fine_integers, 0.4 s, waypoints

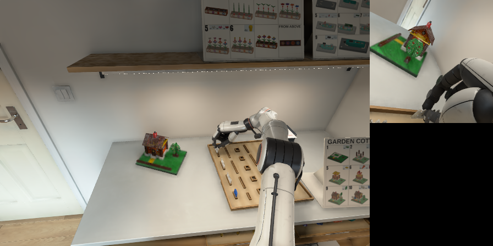R 753 -115 65, 4 27 -96, 42 87 26, 0, tips 22 71 172, 31 87 175, 7 49 112, -13 47 96, -28 49 86. Base. Camera 31 147 705, 84 -7 -54, -9 -100 0
75318,-11454,6498,-6765,-30152,-4289,0,2246,7063,17171,3140,8710,17529,703,4916,11204,-1303,4679,9561,-2803,4888,8576,0,0,0

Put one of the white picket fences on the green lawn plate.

74434,-8815,7803,-10366,-28045,-3249,0,1953,8104,16720,3017,7514,17095,788,4726,10786,-1337,4703,9540,-2705,4917,8558,-1,-10,-1
